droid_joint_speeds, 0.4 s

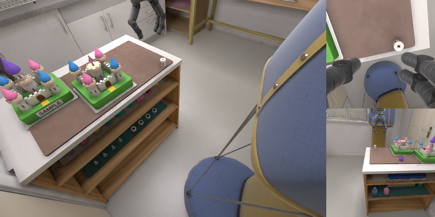R joints 116 49 -121 124 -71 8 -76, 626 -276 1006, 0 1 -100, -53 -85 -1, 62, tips 0 -43 176, 15 42 178, -15 41 178. Torso joints 737. Camera 250 279 1305, 32 -52 -79, -89 -45 -6

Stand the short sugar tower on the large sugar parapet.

[-0.25, 0.17, -0.15, 0.03, 0.14, -0.36, -0.16, 0.59, 0.000, 0.000, 0.000, 0.000, 0.000, 0.000, 0.000, 0.000, 0.000, -0.001]
